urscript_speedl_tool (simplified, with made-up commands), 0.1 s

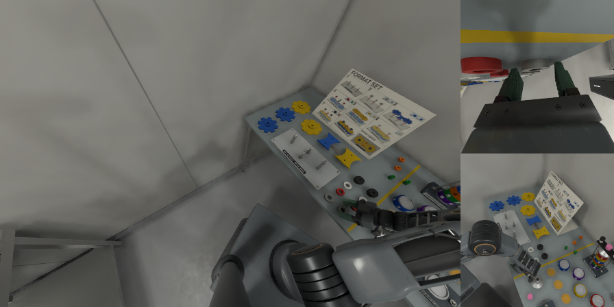R 517 723 145, -57 70 42, -59 1 -81, 58. Base. Camera 1600, 0 86 52, 100 0 0

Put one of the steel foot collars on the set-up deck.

speedl(in_tool([0.000, 0.000, 0.000, 0.00, 0.00, 0.00]), a=5)
rq_move(98)
set_base([0.000, 0.000, 0.00])
